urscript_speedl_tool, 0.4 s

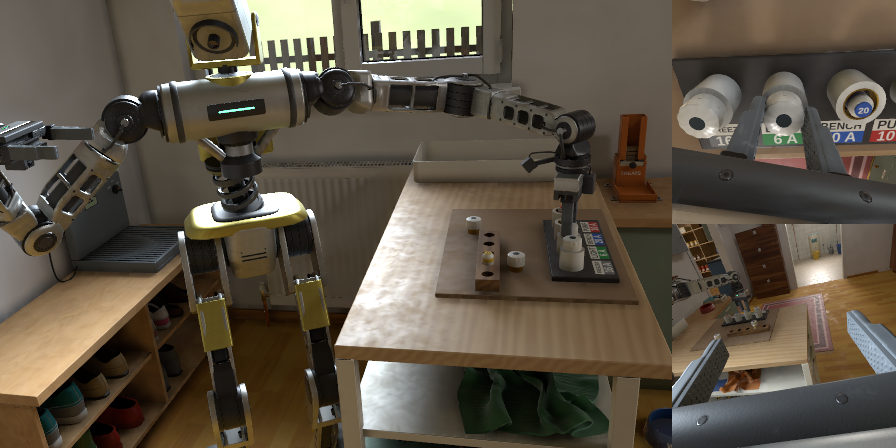R -460 211 1018, 99 7 -11, -11 1 -99, 110. L 442 517 1224, 0 100 0, 49 0 87, 34. Base. Camera 599, -3 36 93, 100 9 0

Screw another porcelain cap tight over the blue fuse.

speedl(in_tool([0.000, 0.000, 0.000, 0.00, 0.00, 0.00]), a=5) # right
rq_move(0) # right
speedl(in_tool([0.000, -0.002, 0.000, 0.00, 0.00, 0.00]), a=5) # left
rq_move(139) # left
set_base([0.000, 0.000, 0.000])
